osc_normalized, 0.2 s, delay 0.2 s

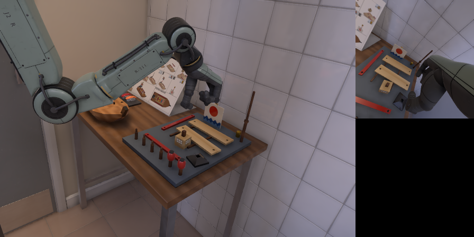R 592 -17 1047, 0 0 -100, 97 24 0, 33, tips 21 20 132, 21 92 134, 8 53 90, -13 48 80. Base. Camera 230 -644 1372, 37 80 -46, 92 -37 10

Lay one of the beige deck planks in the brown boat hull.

[0.044, 0.171, -0.162, -0.008, 0.001, 0.014, 0.44, 0.000, 0.000, 0.000, 0.000, 0.000, 0.000, 0.000, 0.000, 0.000, 0.000, 0.000, 0.000, 0.000, 0.000, 0.000]
